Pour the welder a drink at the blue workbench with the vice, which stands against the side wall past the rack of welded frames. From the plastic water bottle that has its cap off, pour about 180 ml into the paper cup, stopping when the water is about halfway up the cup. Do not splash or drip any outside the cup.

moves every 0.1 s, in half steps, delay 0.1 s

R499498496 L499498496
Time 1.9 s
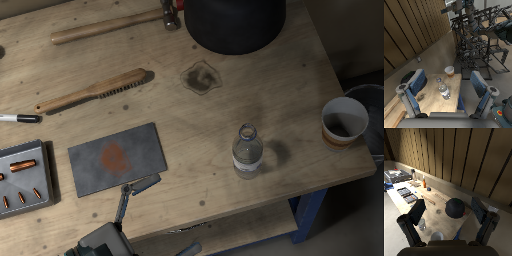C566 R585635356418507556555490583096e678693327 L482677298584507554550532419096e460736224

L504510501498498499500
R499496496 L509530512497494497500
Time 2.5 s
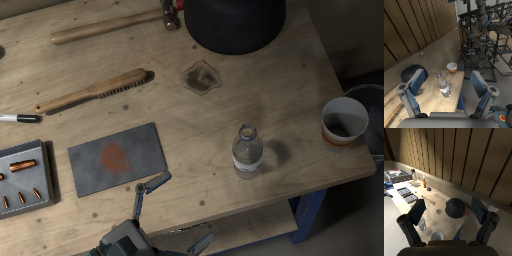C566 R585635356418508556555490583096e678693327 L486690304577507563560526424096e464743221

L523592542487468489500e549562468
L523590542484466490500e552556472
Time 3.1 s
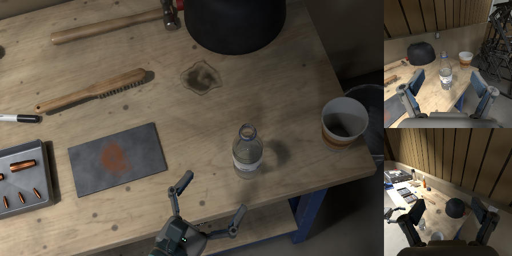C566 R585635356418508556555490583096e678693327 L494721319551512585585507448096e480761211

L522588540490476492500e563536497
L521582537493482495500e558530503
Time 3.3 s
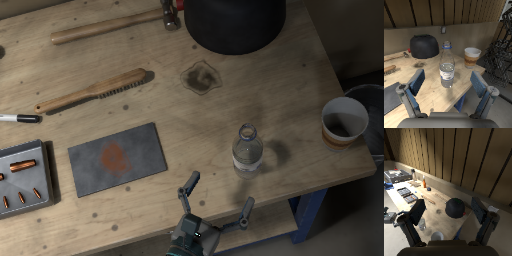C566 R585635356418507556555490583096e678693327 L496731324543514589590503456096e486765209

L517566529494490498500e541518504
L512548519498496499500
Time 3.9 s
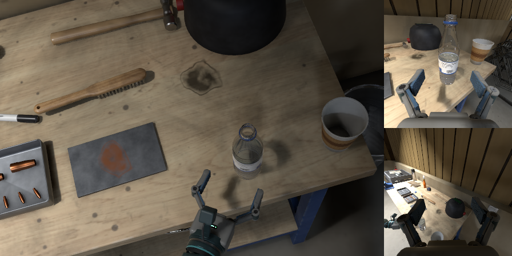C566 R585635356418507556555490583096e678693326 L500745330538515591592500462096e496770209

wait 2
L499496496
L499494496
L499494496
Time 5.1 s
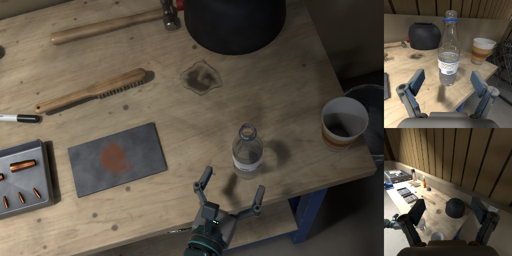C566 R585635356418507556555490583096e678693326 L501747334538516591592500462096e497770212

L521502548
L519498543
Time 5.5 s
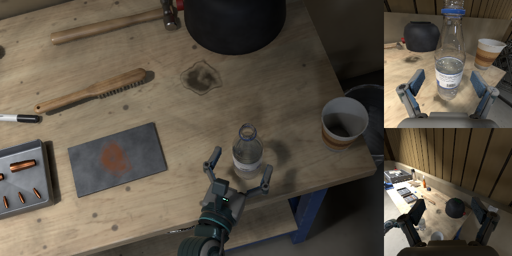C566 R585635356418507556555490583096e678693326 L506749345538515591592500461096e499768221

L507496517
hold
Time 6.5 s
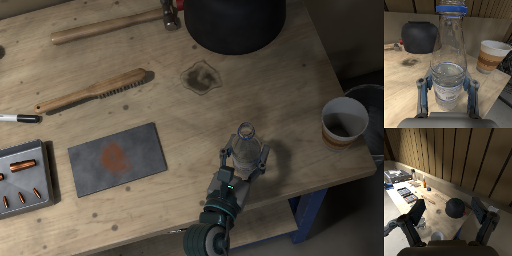C566 R585635356418507556555490583096e678693326 L508749350538516591592500462055e500767225

hold
L500482500
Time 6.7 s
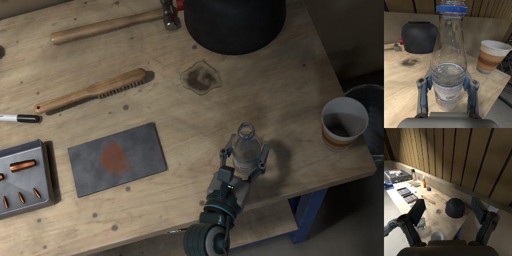C566 R585635356418507556555490583096e678693326 L508749350538516591592500462055e500767225

L501466503
L507454515504500506500e504488531
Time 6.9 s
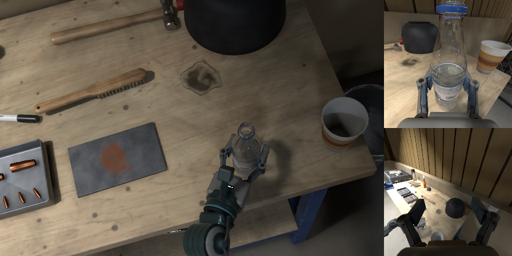C566 R585635356418507556555490583096e678693326 L508748350538516591592500462055e500767225

L514452526507500515500
L518462534511498523500
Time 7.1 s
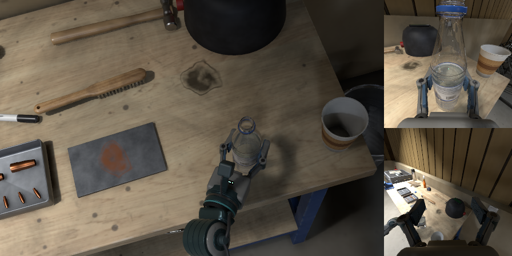C566 R585635356418507556555490583096e678693326 L508744352538516591592502462055e500766228

L518472538513498530500
L521482537512500532500
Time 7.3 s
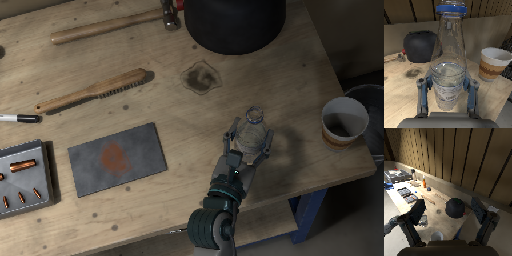C566 R585635356418507556555490583096e678692326 L510740356536515592592511462055e500764232

L522486535514500532500
L520492533514500532500
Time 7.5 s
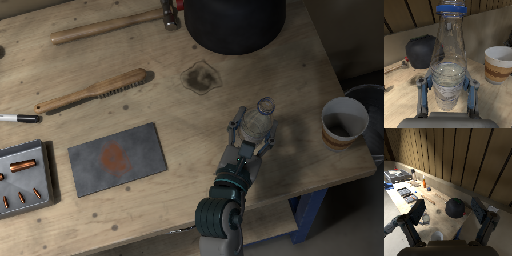C566 R585635356418507556555490583096e679692326 L513738360534516593590524463055e500761236

L519494530514500532500
L520494526514500532500
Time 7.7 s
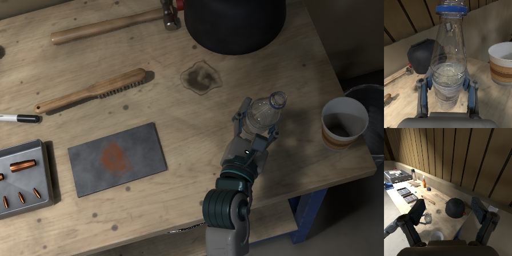C566 R585635356418507556555490583096e679692326 L515738364532515593586537464055e500760239

L521494524514500532500
L522498522514500532500
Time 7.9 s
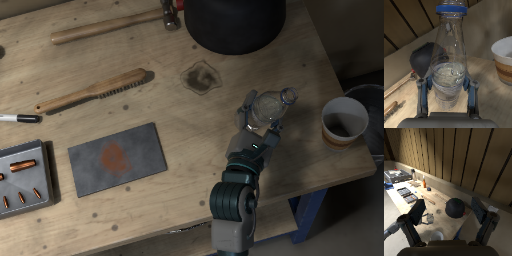C566 R585635356418507556555490583096e679692326 L517738368531514594581549467055e500758241

R499496496 L521498520514500532500
L519498517514500532500
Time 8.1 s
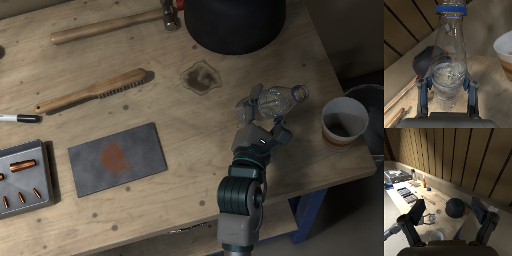C566 R585635356418507556555490583096e679692326 L519738371529513595574560469055e500757243

L520498515514500532500
L519498511514500532500
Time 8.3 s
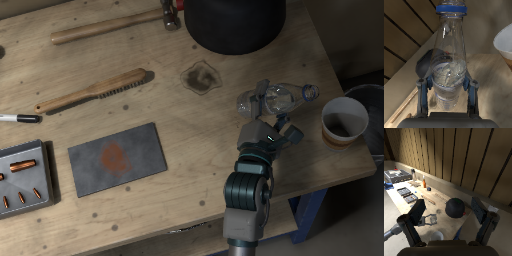C566 R585635356418508556555490583096e678693326 L522738373528511595566570473055e500756244

L518496508513500528500
L515496505509500522500
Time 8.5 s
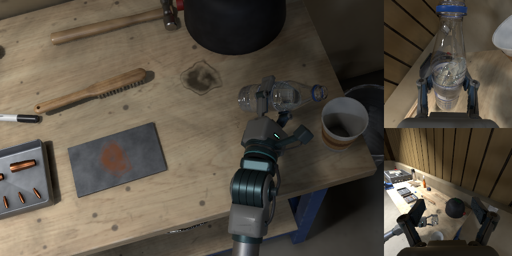C566 R585635356418507556555490583096e678693326 L524738375527510596557579476055e500755245

L510496501507500517500
L506496500506500513500
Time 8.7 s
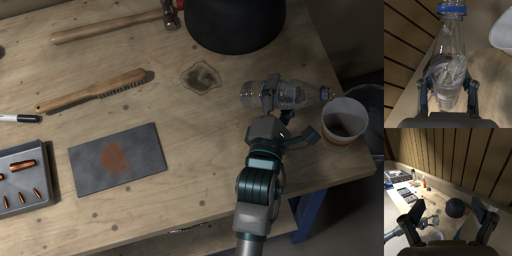C566 R585635356418507556555490583096e678693326 L525739376526508596549584479055e501754246

L504496499504500508500
L503494497502500505500
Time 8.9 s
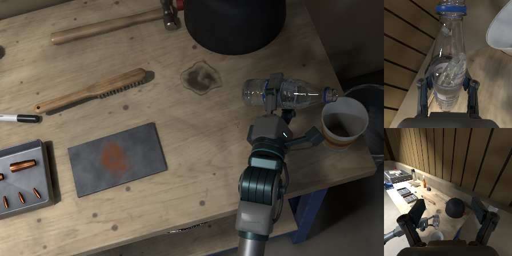C566 R585635356418507556555490583096e678693326 L526739377525508596545587481055e501754247

hold
L499496496
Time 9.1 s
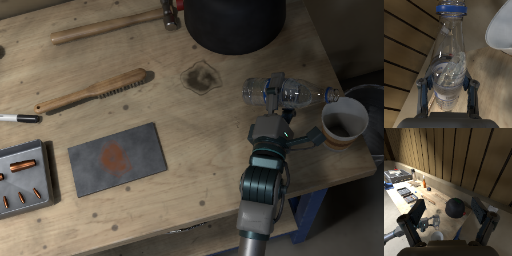C566 R585635356418507556555490583096e678693326 L527738377525507596543588482055e501754247

hold
hold
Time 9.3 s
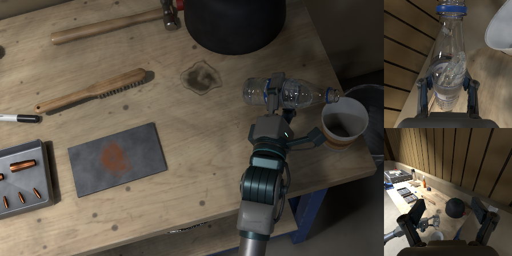C566 R585635356418507556555490583096e678692326 L527739377525507597543588482055e501754247

L499496496502500505500
L500494494504500512500
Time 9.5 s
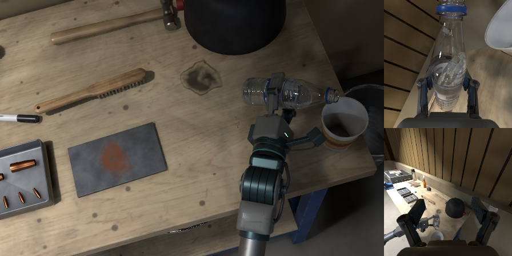C566 R585635356418507556555490583096e678692326 L527739377525507596543588482055e501754247

L503494492507500517500
L503494492508500520500
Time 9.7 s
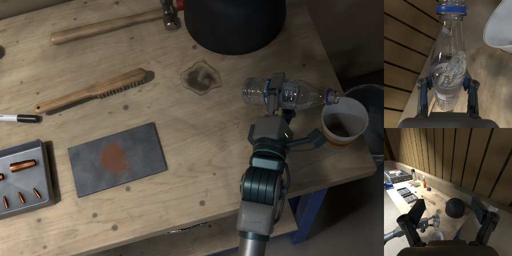C566 R585635356418507556555490583096e678692326 L527739377525507597540590483055e500754246

L500494494510500520500
L498492495510500520500
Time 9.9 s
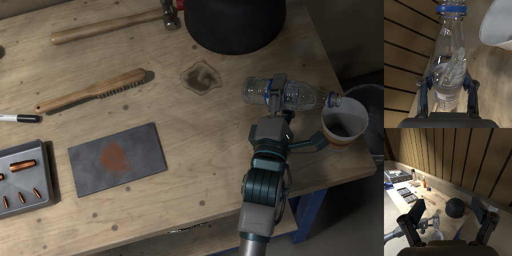C566 R585635356418507556555490583096e678692326 L527739376524506597533593486055e500754246

L498492495510500520500
L497488497509500522500e501496504
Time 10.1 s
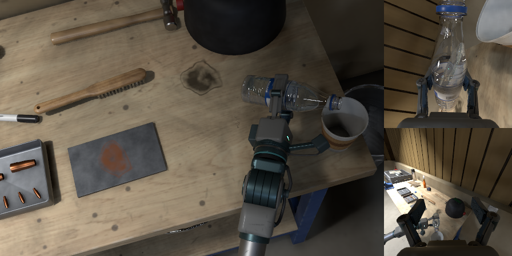C566 R585635356418507556555490583096e678692326 L527738376524505597526596489055e499754246

L499486497510500520500e507498505
L501484498509500518500e504496506
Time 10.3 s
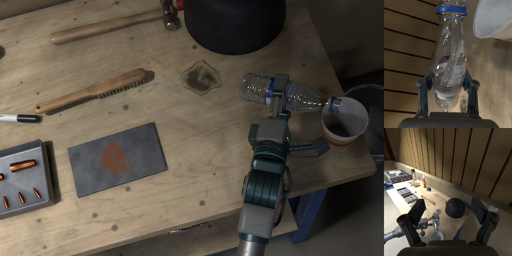C566 R585635356418507556555490583096e678693326 L526738376524503597517598493055e498754246

L499484496505500515500e502496505
L499484496505500510500e504498506
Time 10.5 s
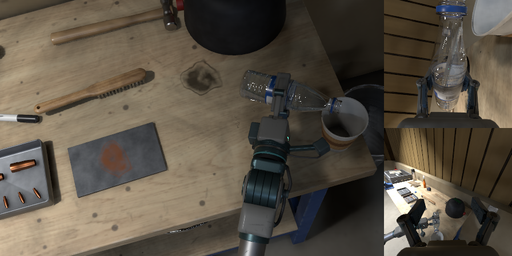C566 R585635356418507556555490583096e678693326 L526737376524502597511599496055e499754246

L499486496504500508500e507498505
L501488496502500505500e507498505
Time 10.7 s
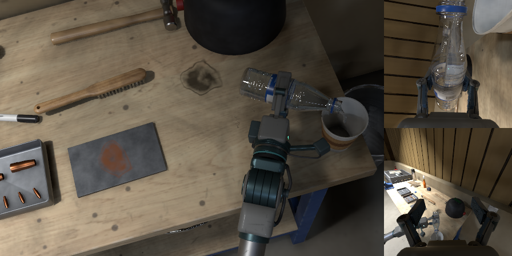C566 R585635356418507556555490583096e678693326 L526735376524501597506600497055e499754246

L501490496502500505500
L501492498
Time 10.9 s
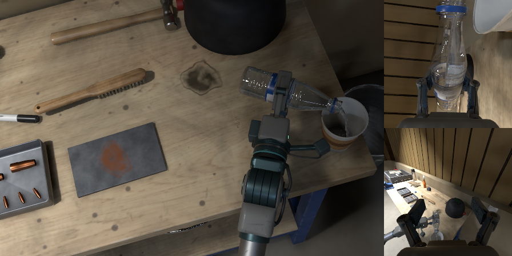C566 R585635356418507556555490583096e678693326 L526734376524501597504600498055e500754246

L499490497503500503500
hold
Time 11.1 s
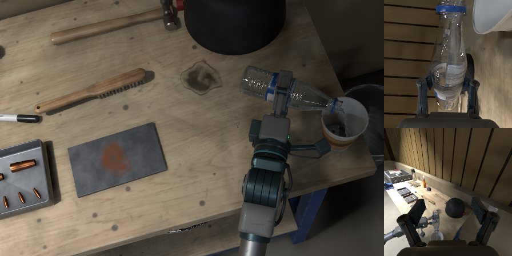C566 R585635356418507556555490583096e678693326 L526734376523501597503600499055e500754246

L499494496501500503500
L501492496501500503500
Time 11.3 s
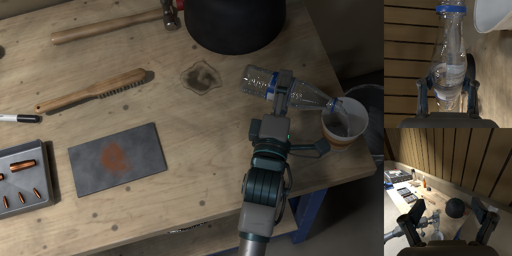C566 R585635356418507556555490583096e678693326 L526734376523500597502600500055e499753246

L501492496501500503500
L501492496501500503500
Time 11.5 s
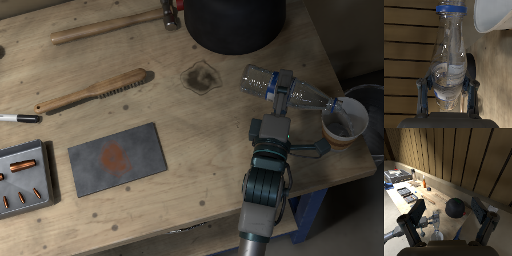C566 R585635356418507556555490583096e678693326 L526733376523500597501600500055e499753246

L501492496501500503500
L499492496501500503500
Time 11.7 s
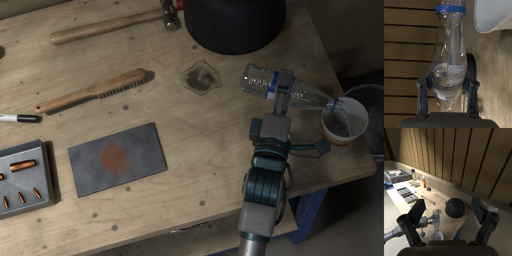C566 R585635356418507556555490583096e678693326 L527733376523500597500600500055e499753246

L499494496501500503500
L499494496501500503500
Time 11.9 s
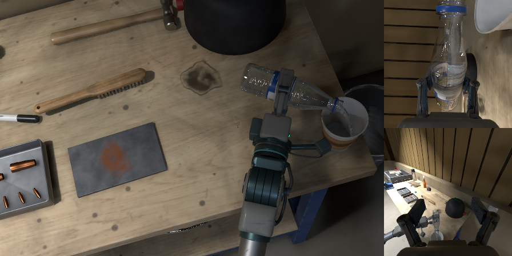C566 R585635356418507556555490583096e678693326 L527733376523500597499600501055e499753246

L501492496501500503500
L501492496501500503500
